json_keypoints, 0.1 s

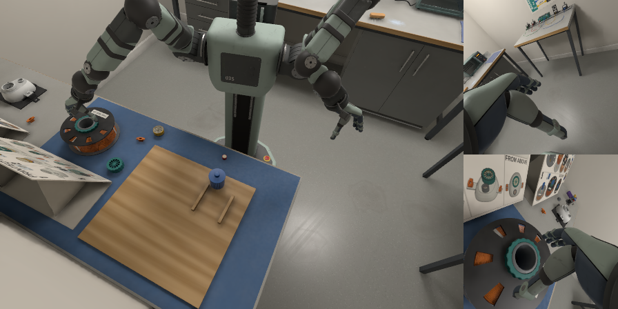R 374 -540 940, 0 1 -100, -16 -99 -1, 81, tips 13 -16 100, 18 95 101, 4 96 102, -11 96 99. L 330 378 1041, 25 16 -96, 54 -84 0, 81, tips 13 10 103, 18 -89 104, 3 -89 105, -11 -90 102. Base. Camera 900 116 1631, -57 -10 -82, -20 98 2
{"right": {"points": [374.1, -541.6, 1059.9, 382.1, -490.4, 940.6, 366.5, -589.7, 939.3], "thumb": [12.6, -16.0, 99.7], "index": [17.9, 94.7, 101.0], "middle": [3.5, 95.7, 101.6], "ring": [-10.8, 95.7, 98.8]}, "left": {"points": [300.5, 359.1, 1155.7, 357.3, 336.0, 1040.9, 303.1, 420.7, 1041.1], "thumb": [12.6, 10.3, 103.3], "index": [17.8, -89.0, 104.3], "middle": [3.3, -89.5, 105.3], "ring": [-10.6, -90.1, 102.1]}, "base": [0.0, 0.0, 0.000]}

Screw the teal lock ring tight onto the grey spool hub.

{"right": {"points": [372.4, -544.9, 1053.3, 372.3, -493.8, 933.7, 373.3, -594.4, 933.0], "thumb": [12.2, -16.9, 100.0], "index": [17.9, 94.9, 101.0], "middle": [3.5, 96.1, 102.0], "ring": [-10.7, 96.3, 99.3]}, "left": {"points": [300.2, 359.0, 1155.7, 357.1, 335.8, 1041.0, 302.9, 420.6, 1041.2]}, "base": [0.1, 0.1, 0.000]}
